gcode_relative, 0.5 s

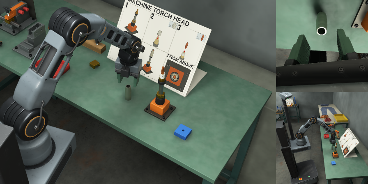R 504 -184 107, 0 0 -100, 1 -100 0, 55. Base. Camera -646 -593 1261, 67 21 -71, 33 -94 3

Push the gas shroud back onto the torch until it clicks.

G91 G1 X0.9 Y0.3 Z-64.3 A0.0 B0.0 C0.0 S40.2
